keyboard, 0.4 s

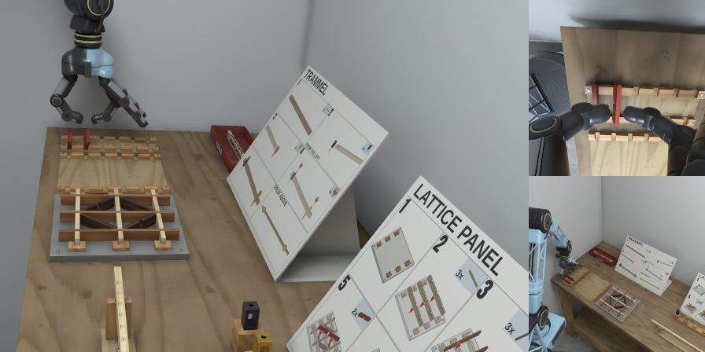R -351 527 1519, 1 100 -1, 97 0 23, 16, tips 0 -21 158, 30 125 157, 0 19 160, -30 124 157. Camera 569, 4 38 93, 99 -11 0

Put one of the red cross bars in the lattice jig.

> a1 f7 w2
